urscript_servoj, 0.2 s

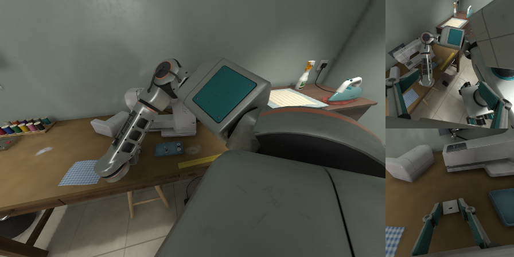R joints 118 21 -135 106 -164 106 108, 676 -308 21, 58 -58 -57, -70 -71 0, 48. L joints 116 25 -31 107 -92 112 -46, 351 42 548, -10 -78 -62, -92 32 -24, 144. Torso joints 176. Camera 168 -74 520, 42 -68 -61, -85 -53 0
servoj([2.0542, 0.3633, -2.3610, 1.8517, -2.8685, 1.8535, 1.8927]) # right
rq_move(171) # right
servoj([2.0292, 0.4348, -0.5381, 1.8650, -1.6048, 1.9547, -0.8085]) # left
rq_move(0) # left
set_torso([0.176])

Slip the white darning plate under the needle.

servoj([2.0548, 0.3634, -2.3609, 1.8526, -2.8684, 1.8540, 1.8926]) # right
rq_move(190) # right
